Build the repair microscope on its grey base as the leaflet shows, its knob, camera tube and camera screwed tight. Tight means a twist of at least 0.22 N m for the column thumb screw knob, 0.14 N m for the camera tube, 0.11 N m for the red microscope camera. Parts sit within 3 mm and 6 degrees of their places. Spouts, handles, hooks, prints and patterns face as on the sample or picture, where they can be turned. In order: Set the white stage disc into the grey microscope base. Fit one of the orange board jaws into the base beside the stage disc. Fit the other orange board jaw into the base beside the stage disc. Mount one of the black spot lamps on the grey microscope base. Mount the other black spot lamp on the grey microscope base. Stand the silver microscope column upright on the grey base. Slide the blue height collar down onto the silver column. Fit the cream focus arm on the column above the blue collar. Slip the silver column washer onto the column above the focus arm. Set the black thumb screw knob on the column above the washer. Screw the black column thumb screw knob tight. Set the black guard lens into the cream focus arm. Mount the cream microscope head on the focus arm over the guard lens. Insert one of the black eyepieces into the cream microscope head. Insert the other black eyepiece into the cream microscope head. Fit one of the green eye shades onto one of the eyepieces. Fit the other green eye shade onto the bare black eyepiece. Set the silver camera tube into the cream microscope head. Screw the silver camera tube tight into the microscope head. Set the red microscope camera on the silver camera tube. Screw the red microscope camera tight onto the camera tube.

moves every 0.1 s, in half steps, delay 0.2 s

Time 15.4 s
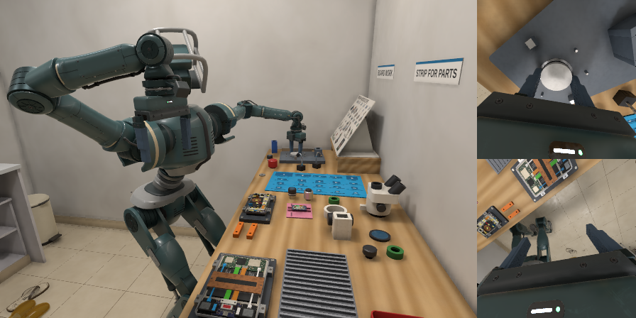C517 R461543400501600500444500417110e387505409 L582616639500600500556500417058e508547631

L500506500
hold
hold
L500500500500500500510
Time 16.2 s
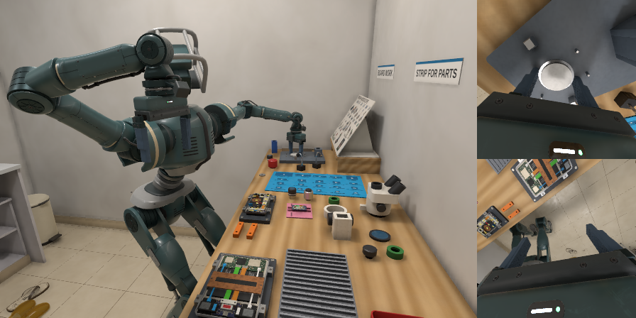C517 R461543400501600500444500417110e387505409 L582617638500600500556500417068e508547631

hold
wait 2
L500478500e496504503
L500454500498498502465e492504502
L500426498498496502500e492498502
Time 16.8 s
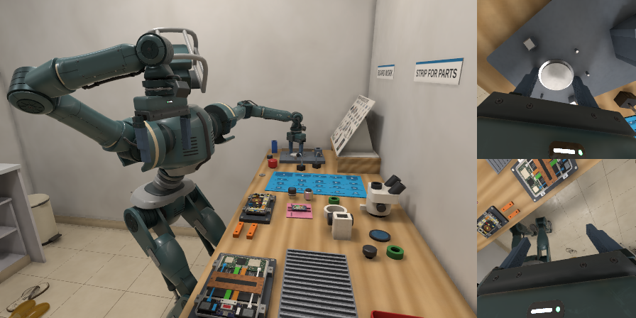C517 R461543399501600500444500417110e387505409 L582617638500600500556500417068e508547631

L497408495500494502500e492494502
L490408471500492500500e489494504
L478424445500492500500
L469452421500490500500
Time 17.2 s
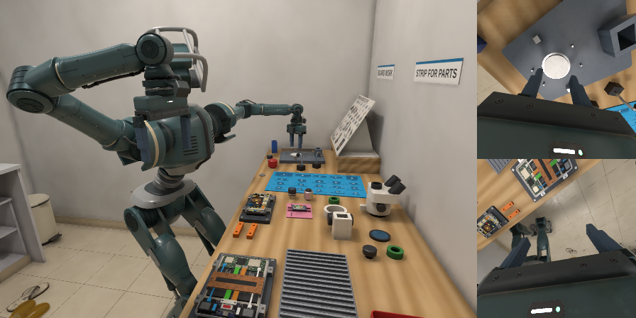C517 R461543400501600500444500417110e387505409 L582603638500600500558500418047e507547632

L462476406500490502500
L458492398500490502500
L458496398500490500500e485506505
L458500396498492500500
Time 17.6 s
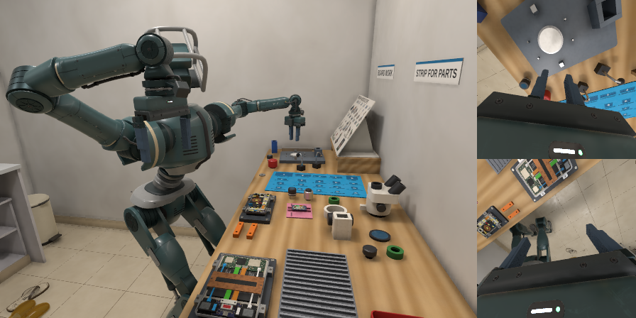C517 R461543399501600500444500417110e387505409 L576591623500600500563500423033e502546633

L460502396498492500500
L460502396498490500500
L460500396498490500500
L458502396498490502500
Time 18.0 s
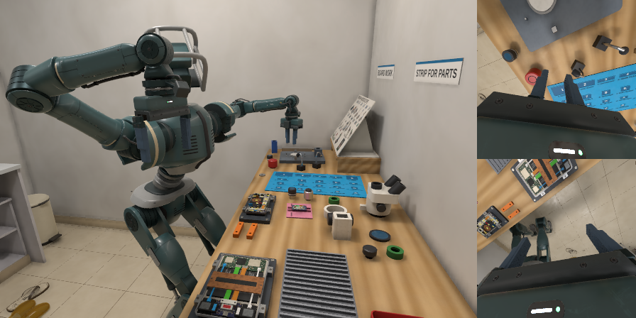C517 R461543400501600500444500417110e387505409 L567591602500600501568500427033e500546634

L458502396498490502500e538508488
L460500398498490500500e551512479
L460500398500492500500
L460500398500492500500
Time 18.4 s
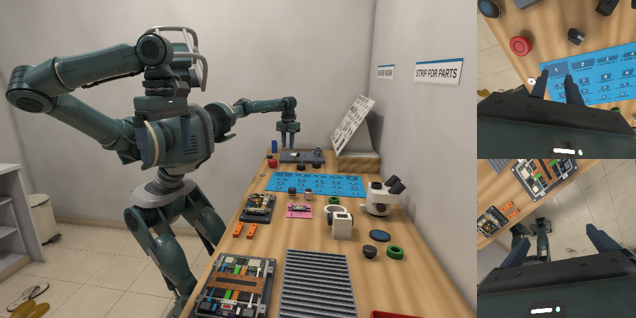C517 R461543399501600500444500417110e387505409 L559591580499600500573500432033e506547632

L458500398500490500500
L458500398498490500500
L460500398498490500500
L460500398500490500500
